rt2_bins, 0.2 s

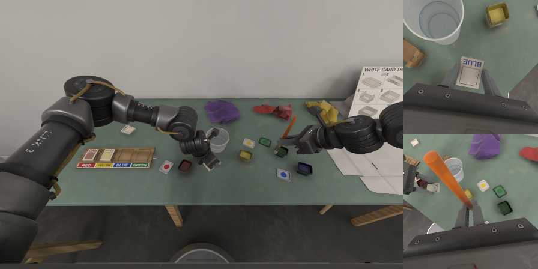R 489 -300 204, 51 44 -74, 65 -76 0, 10. L 488 -47 73, 24 -35 -91, -82 -57 0, 51. Base. Head 0 48. Camera 128 -2 642, 67 0 -74, 0 -100 0

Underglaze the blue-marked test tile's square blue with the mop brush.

0 128 127 128 128 128 127 255 112 103 115 129 128 118 160 128 128 128 128 128
